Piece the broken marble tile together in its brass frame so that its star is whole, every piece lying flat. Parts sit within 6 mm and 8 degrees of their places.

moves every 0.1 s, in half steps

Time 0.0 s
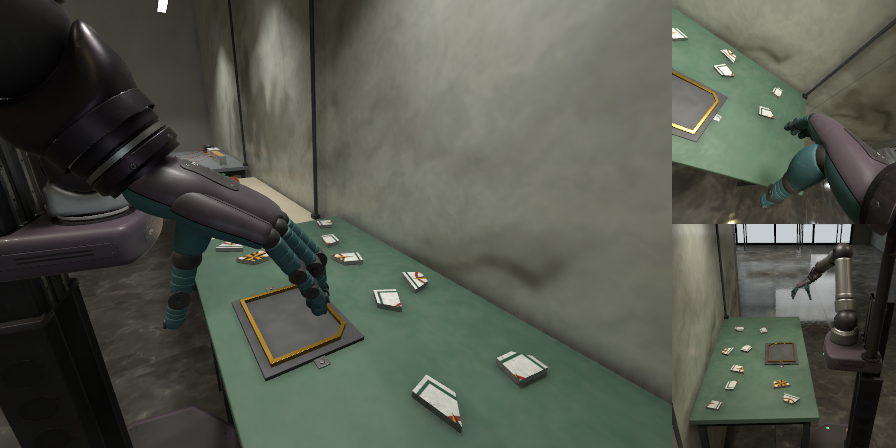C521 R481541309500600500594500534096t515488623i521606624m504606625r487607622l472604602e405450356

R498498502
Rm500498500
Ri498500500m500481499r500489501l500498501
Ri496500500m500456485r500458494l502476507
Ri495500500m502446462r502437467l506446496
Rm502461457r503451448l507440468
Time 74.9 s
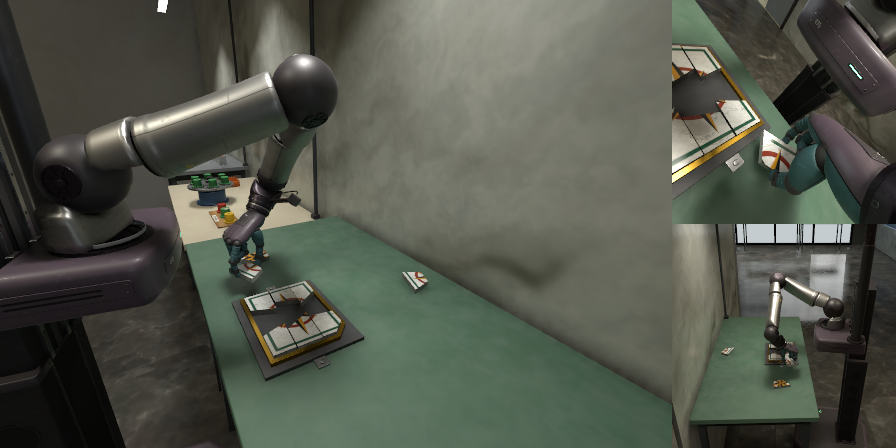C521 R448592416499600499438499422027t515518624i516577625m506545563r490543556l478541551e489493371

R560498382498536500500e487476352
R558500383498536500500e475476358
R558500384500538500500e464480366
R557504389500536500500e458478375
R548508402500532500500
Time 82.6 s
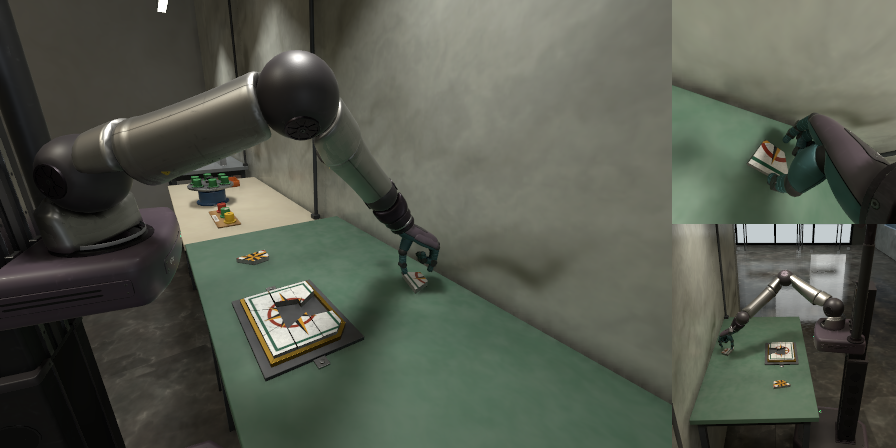C521 R553595424501600500598499517034t515513624i515581625m506543574r490540566l478539559e489497351

R498532498
R500528498
R498520500t500505500i500495500
R498510500
Rt500505500i500495500
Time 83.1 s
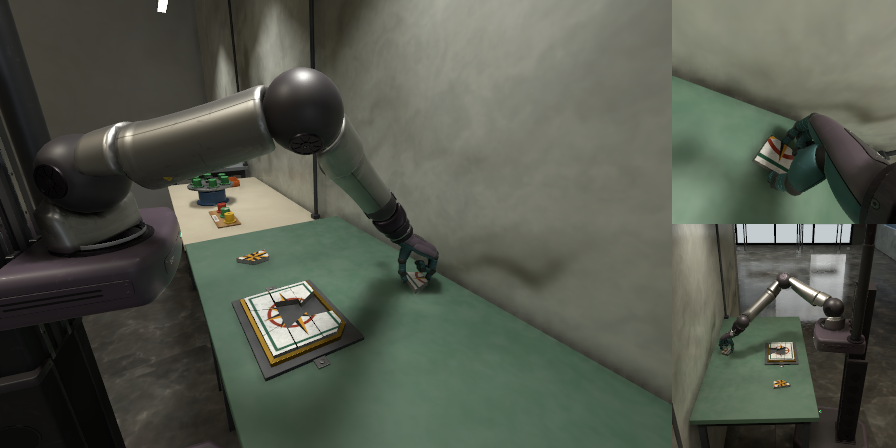C521 R553601424501600500598499517029t515516624i515577625m506543574r490540566l478539559e491501351

hold
Rt500511499i501489499m500500498r500500498l501500499
Rt501519496i502481496m500500497r500500497l501500497
R498498498t502521495i503479495m500500497r500500497
R498492498t502522495i503478495m500500497r500500497l501500497
R496484499500502500500m500500497r500500497
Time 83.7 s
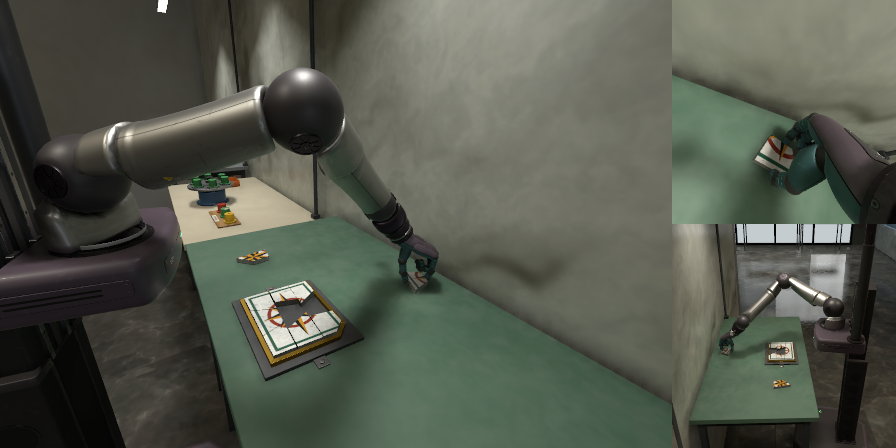C521 R553601424501600500598499517026t515518624i515575625m506543570r490540562l479539556e491501351

R491470495500510500500i502478495m500500497r500500497l500500498
R483458492502520500500m500500497r500500497l500500498
R469456484502538500500
R454460478500554500500m500500497r500501497l500501498
R446470474500566500500e493474523
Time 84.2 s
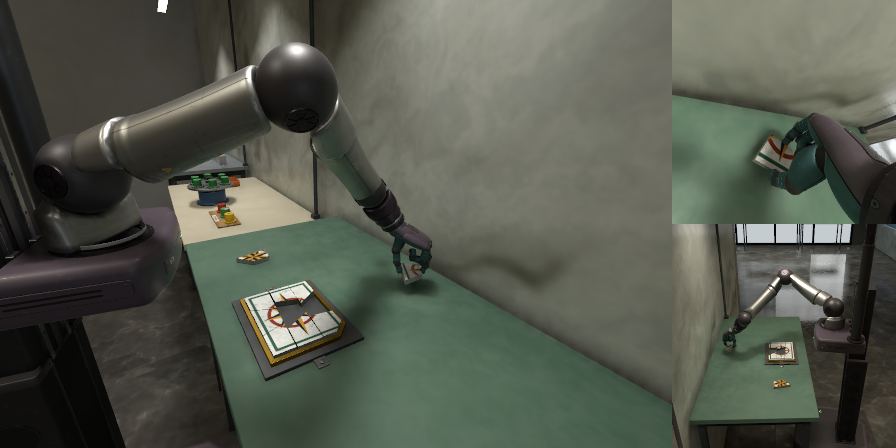C521 R547593422501600501600499493026t515518624i515575625m506543565r491541558l479540553e489494352

R441478472498572500500e498484529
R441488470498574500500m500501498r499501499l500501499
R439494470498574500500
R439498470500574500500
R439498470500574500500m500501499r500502499l500501499
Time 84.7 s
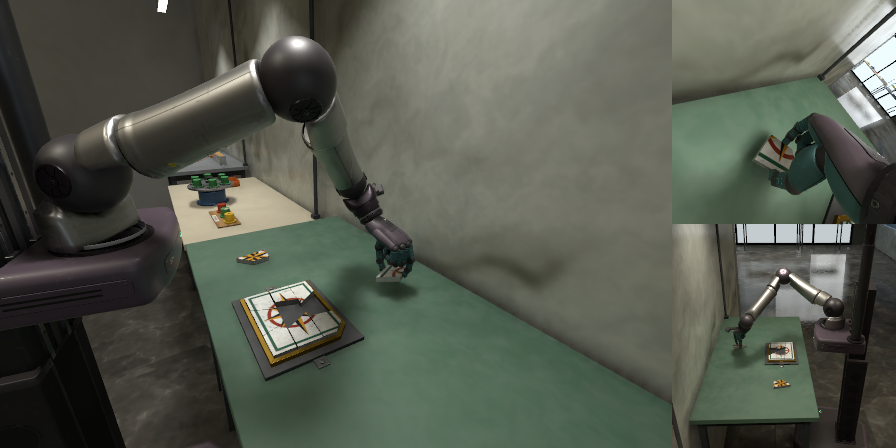C521 R535591416502600500581498442027t515518624i515575625m506544563r490542557l478541551e488492358

R439498470500574502500
R439498470498574502500
R439500468498574502500e506518515
R439500468498576502500e507520509
R439500468500576502500e506520501
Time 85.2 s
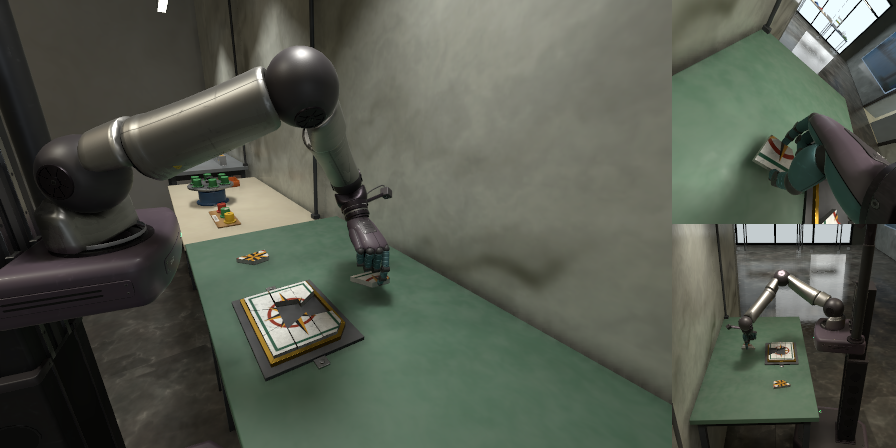C521 R522591409501600499538499408027t515518624i515575625m506545562r490543556l478542551e489494362

R439498470500574500500e506516497
R439500470500574500500
R439500470500574502500
R441500468500574502500
R441498470500574502500
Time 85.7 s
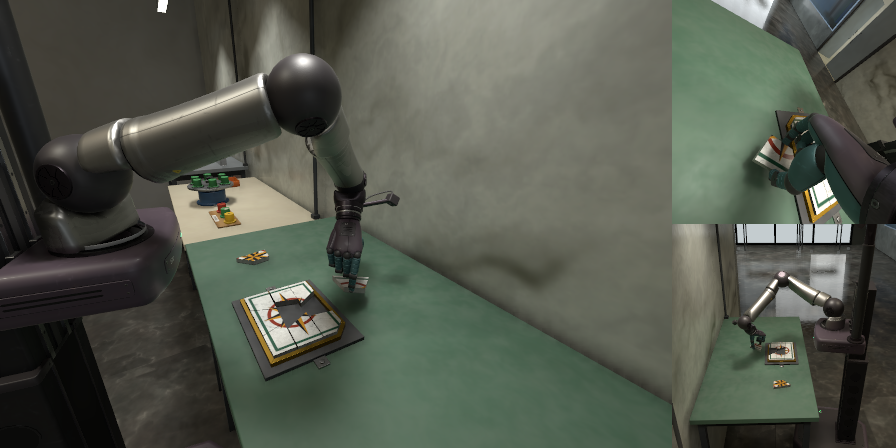C521 R509592403500600499484499401027t515518624i515575625m506545562r490543556l478542551e490496359

R439498470500574502500
R439498470500574502500
R439498468500574502500
R441500468500574502500
R443502470500572500500e489504439
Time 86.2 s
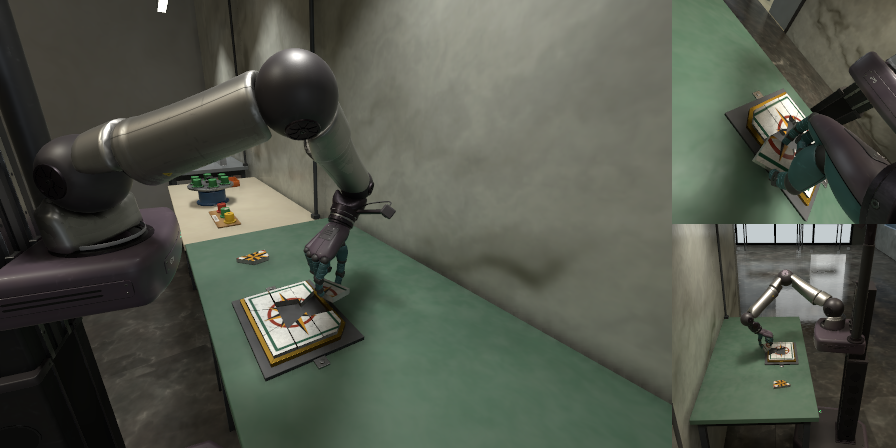C521 R496592397499600499434499425027t515518624i515575625m506545562r490543556l478542551e489496350

R445504472500568500500
R454510478500556502500
R467516485500540502500
R480514491500522502500
R491508495
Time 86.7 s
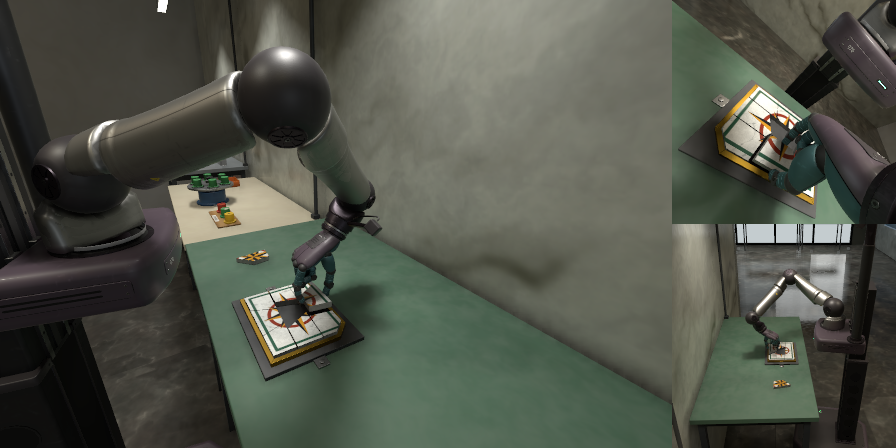C521 R489594393499600499413498451027t515518624i515575625m506545562r490543556l478542551e487497340

hold
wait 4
R498500498
R498504498
R498508498500498500500
R500510498
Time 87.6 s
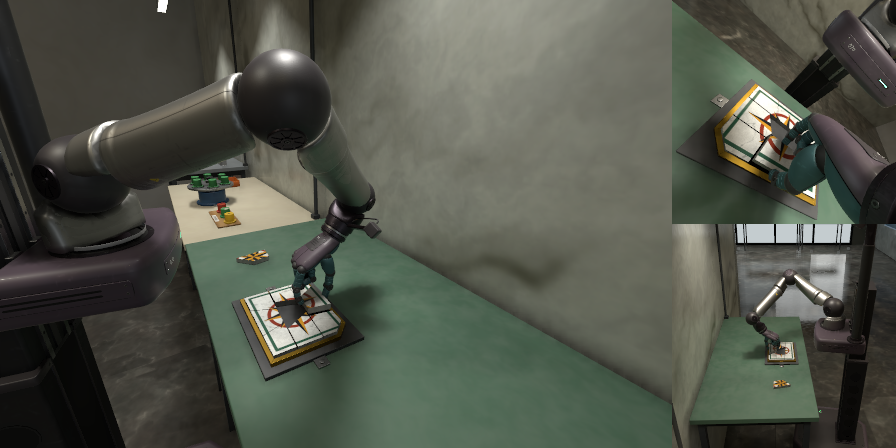C521 R489595393498600499413498451027t515518624i515575625m506545562r490543556l478542551e487498340

R497510496
R497508496
R495506497
R498506498
R500504500
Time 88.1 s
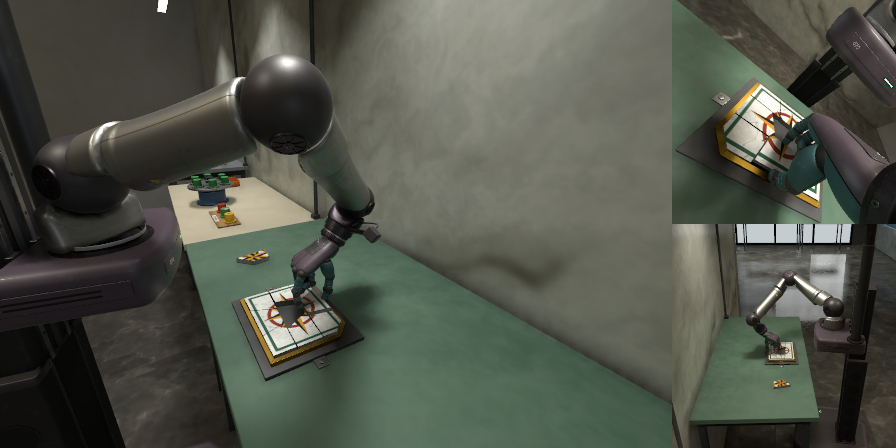C521 R488597392498600499413498450027t515518624i515575625m506545562r490543556l478542551e487499340

R500502502
R500502502
R500502502t500522495
hold
hold
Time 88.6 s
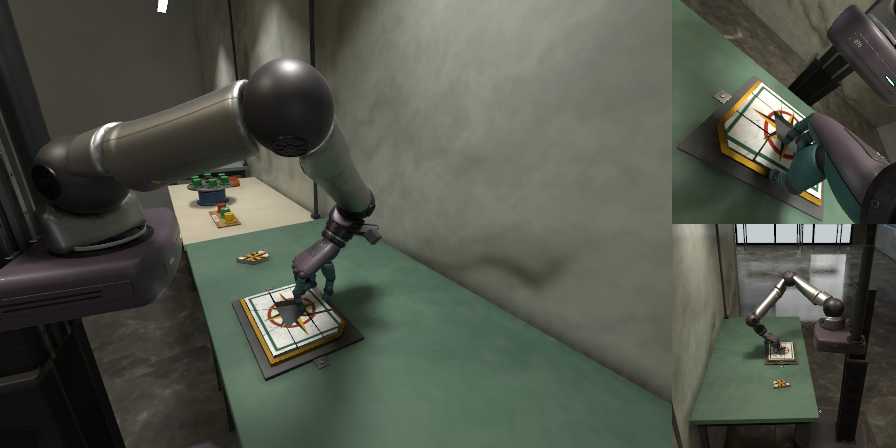C521 R489598393498600499413498450027t515518624i515575625m506545562r490543556l478542551e488500340

hold
Rt501517497i502483497
Rt501506499i501494499
Rt500499500i500501500
Rt500497500i500503500
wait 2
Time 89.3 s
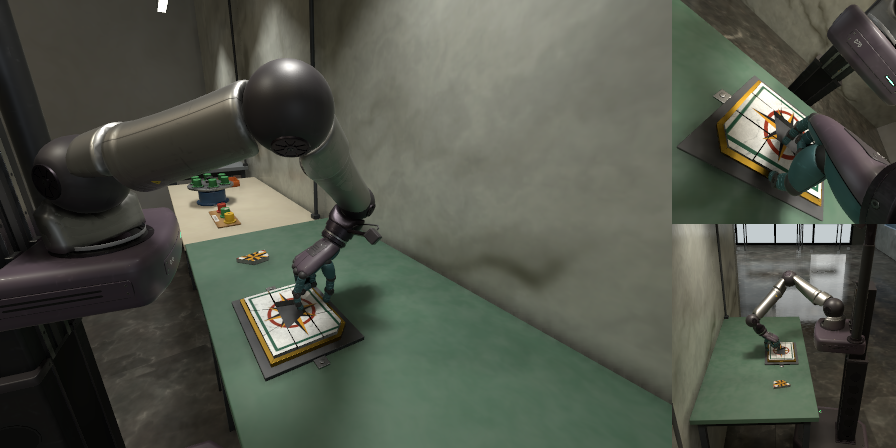C521 R489598393498600499413498450031t515515624i515578625m506545562r490543556l478542551e488500340

Rt500499500m500499504r500498503l500498503
R498498498m500498507r500497504l500499503
R498494498m500498507r500498507l501498506
R498486498m500500506l501499503
R496476503500502498500t500497500i500503500m500501505r500499503
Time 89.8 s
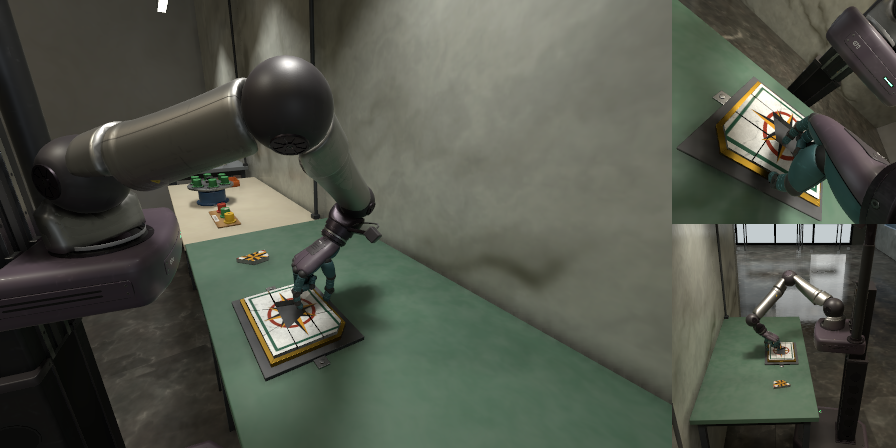C521 R489597393498600499413498450031t515515624i515579625m506543571r490540563l479540556e488499340

R488466514500508498500r500500502l500500502
R476460530500518500500m500500502r500500502
R455466555500536500500r500500502
R437478580502550500500l500500502
R423490598500562500500r500500501e507504517
